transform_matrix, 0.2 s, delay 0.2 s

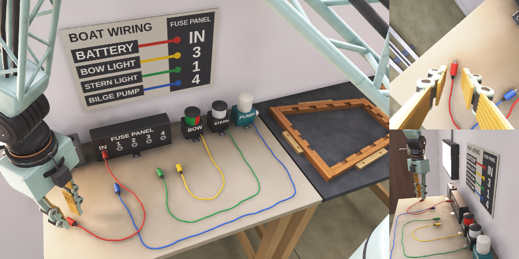R 645 -471 49, 0 0 -100, -75 -67 0, 32. Camera 504 5 735, -27 -66 -70, -93 36 2
matrix: 0.666 -0.746 -0.003 0.645 -0.746 -0.666 0.002 -0.471 -0.004 0.001 -1.000 0.049; gripper: 0.032

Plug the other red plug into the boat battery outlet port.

matrix: 0.668 -0.744 -0.001 0.644 -0.744 -0.668 0.000 -0.469 -0.001 0.001 -1.000 0.027
